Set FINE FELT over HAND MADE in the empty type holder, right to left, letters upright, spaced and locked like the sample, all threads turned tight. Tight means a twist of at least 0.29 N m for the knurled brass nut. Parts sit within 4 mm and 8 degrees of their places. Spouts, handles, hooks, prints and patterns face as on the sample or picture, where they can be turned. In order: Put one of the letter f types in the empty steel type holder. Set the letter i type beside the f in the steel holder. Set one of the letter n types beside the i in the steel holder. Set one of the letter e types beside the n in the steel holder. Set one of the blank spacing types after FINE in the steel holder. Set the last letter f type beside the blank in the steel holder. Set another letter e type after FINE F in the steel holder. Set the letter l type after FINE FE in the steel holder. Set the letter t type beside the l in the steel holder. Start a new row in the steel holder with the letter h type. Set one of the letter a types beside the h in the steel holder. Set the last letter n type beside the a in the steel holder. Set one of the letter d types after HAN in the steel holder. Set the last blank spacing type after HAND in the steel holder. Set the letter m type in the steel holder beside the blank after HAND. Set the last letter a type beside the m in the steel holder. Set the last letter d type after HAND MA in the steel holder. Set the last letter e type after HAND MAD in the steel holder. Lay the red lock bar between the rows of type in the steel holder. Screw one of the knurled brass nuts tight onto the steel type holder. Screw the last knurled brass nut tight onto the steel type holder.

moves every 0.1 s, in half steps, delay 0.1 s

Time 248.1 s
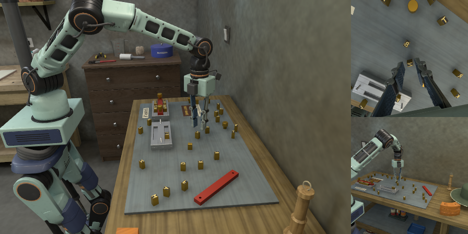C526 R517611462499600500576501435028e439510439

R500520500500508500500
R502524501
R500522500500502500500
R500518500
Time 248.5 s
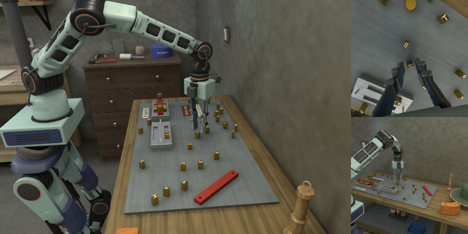C526 R518615463499600500574501433028e440511440

R500514500
hold
hold
hold
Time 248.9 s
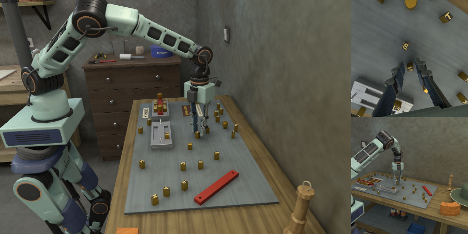C526 R517617463499600500574501432028e441512439

R500500500500500500481
hold
hold
hold
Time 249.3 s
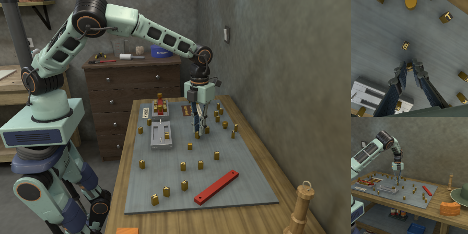C526 R517617463499600500574501432016e441512439

hold
R500500500500500500494
R496492499500498500500
R488480498500492500500
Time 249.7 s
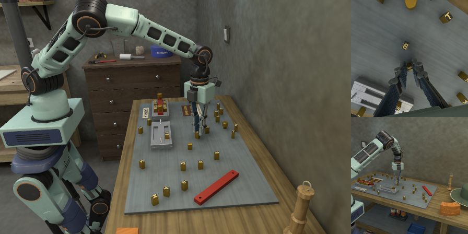C526 R517617463499600500574501432015e441512439

R467464498500474500500
R434450498500450500500
R407448497500430500500e420444469
R391458495499418502500e412450467
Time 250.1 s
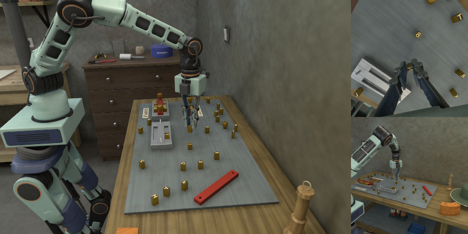C526 R507608462500600500589500455015e433505438

R401478495501424503500
R428498498501444503500
R456510498500464504500
R481510499499484502500
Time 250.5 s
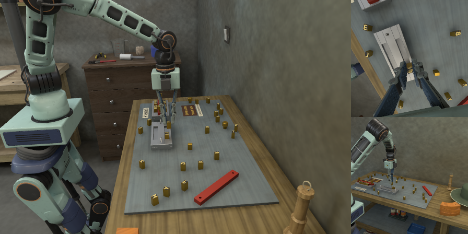C526 R488605462500600500600500503015e416496432

R496506500
hold
hold
R502514501
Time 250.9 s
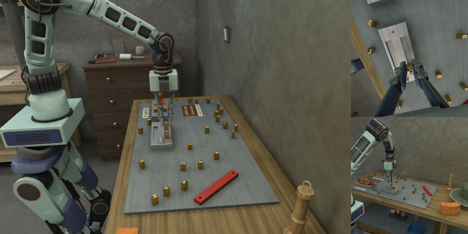C526 R487606462500600500600500507015e415496431

R499528502499500502500
R500528500
R501522498
R499518497
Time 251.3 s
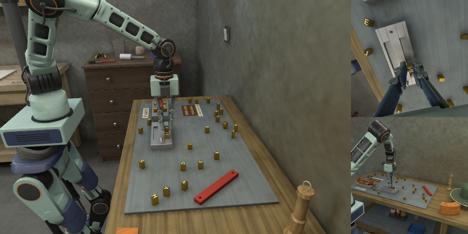C526 R487611462499600499600501507015e418498431

R501516498
R501512498
R501508496
hold
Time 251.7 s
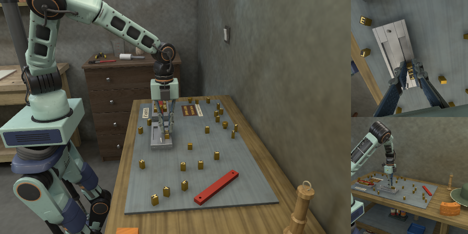C526 R487614461499600499600501507015e419499430

hold
R501504498500500500513
hold
hold
R498500499
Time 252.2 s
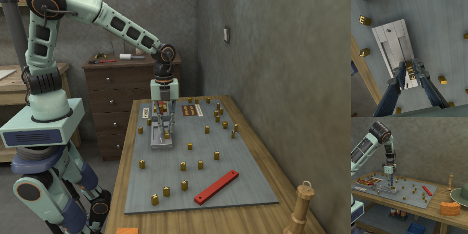C526 R487614461499600500600501507025e419499430

R498492499
R500480500
R502470501
R502464501500502500500
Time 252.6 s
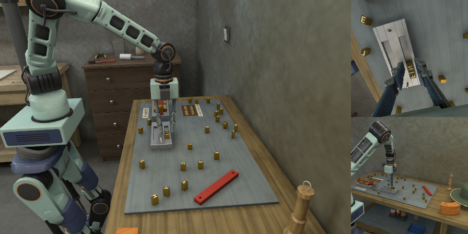C526 R487611461499600499600501507028e417497431

R518470503502514501500
R542484507504534500500e523512502
R573498515509560499500e547526507
R602500519511584498500e563532520
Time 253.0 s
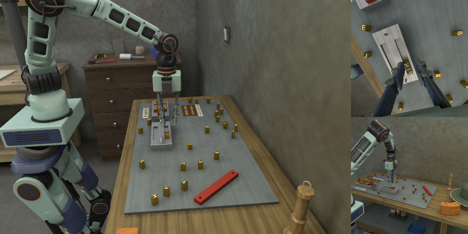C526 R491606462499600501600501495028e419498432

R619500524511598494500e568534530
R626502524510604491500
R624500524509602488500
R626498524508602486500
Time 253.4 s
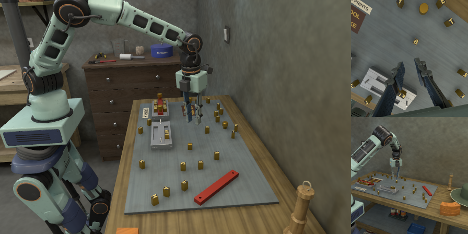C526 R516607466505600507572501431028e433505438

R626500522504604484500
R626504522502604484500
R610508520500590483500
R584512515499568487500
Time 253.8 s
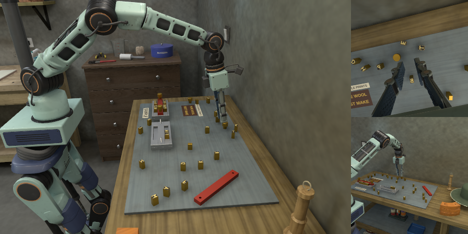C526 R543607470518598501502500400028e448514453

R553512507497544490500
R525512503498520495500
R506508500499506497500
hold
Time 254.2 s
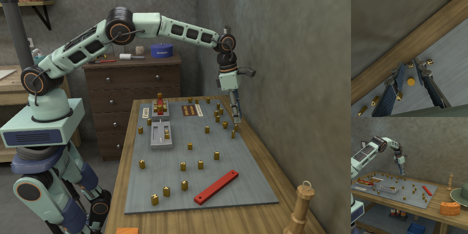C526 R556610473522597492467499406028e455523464

hold
hold
R501510498e501504492
R501520498e504508491
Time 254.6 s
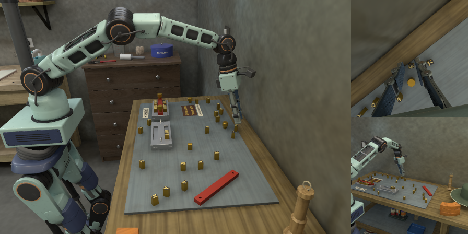C526 R556610473523597491466499406028e455522464

R501526498
R499524502
R499518502
R500512500
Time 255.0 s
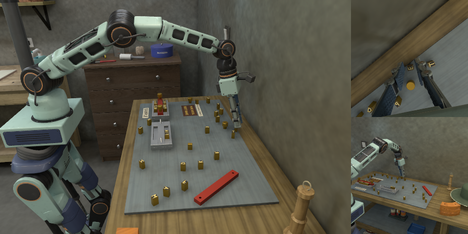C526 R556615472523597491467499406028e456524463

hold
R500502500
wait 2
R500500500500500500481
hold
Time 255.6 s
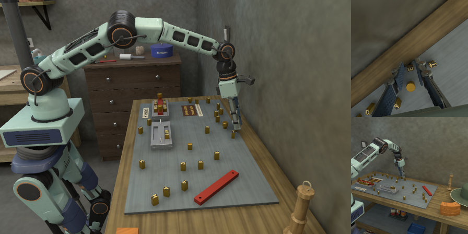C526 R556617472523597491467499406028e457525463

hold
hold
hold
hold
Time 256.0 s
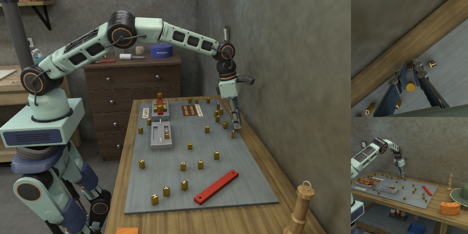C526 R556617472523597491467499406015e457525463

R500492500
R498478499
R484458498500488500500
R461440496500466500500
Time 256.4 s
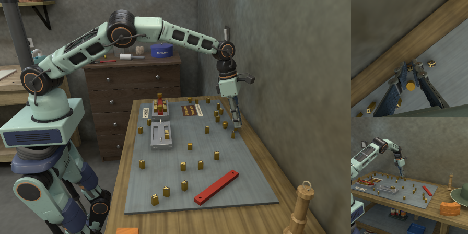C526 R556615472523597491467499406015e456524463

R429436490500442500500
R399446485502418501500
R380466482501402503500e407436400
R374486482501396503500e413462398
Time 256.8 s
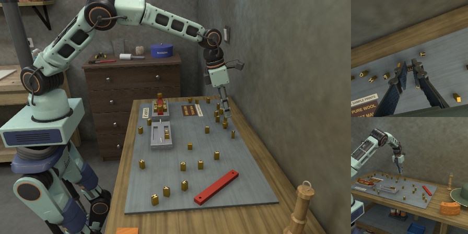C526 R538602470526597504517499402015e436504446

R373498484501394503500e423482404
R369500484500392504500e429496411
R372502483500394504500e437508418
R374508482501396503500e443518425
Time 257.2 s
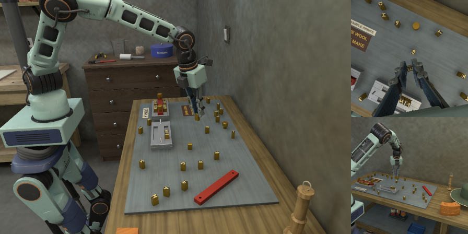C526 R513600468517597519577499436015e423501431

R393512483501410503500e457522439
R417518488501430503500
R447522493501454503500
R475518497499478502500
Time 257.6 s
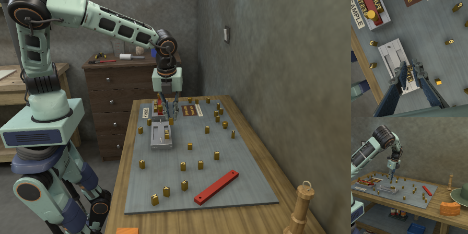C526 R490602465501597526600499498015e412504419

R494510500499494502500
R500506500
hold
hold
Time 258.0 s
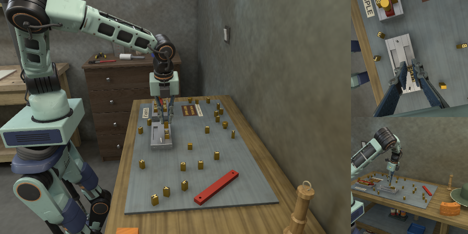C526 R487605464498597525600501508015e412505417

hold
R500512500
R500524500
R500526500
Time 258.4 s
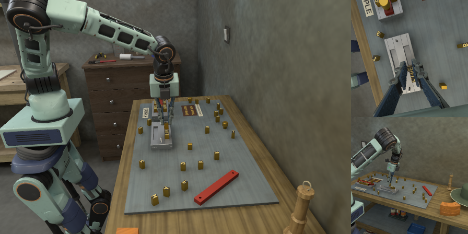C526 R487608464498597526600501507015e413506416

R500522500
R499518497
R500516494
R500512494
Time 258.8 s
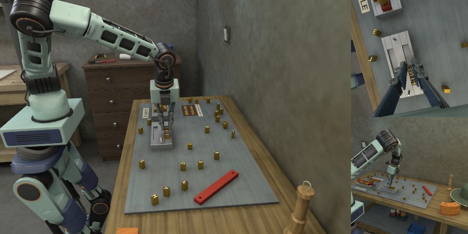C526 R487612464498597526600501507015e414508416

R501506496
R501502498
hold
R500502500500500500504
hold
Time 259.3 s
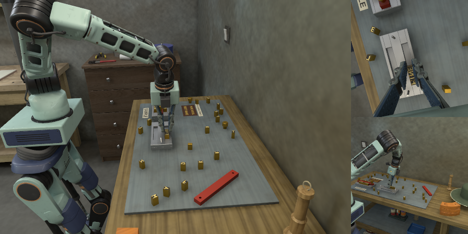C526 R487613463498597526600500507015e415509415

hold
hold
hold
R500502500500500500513
hold
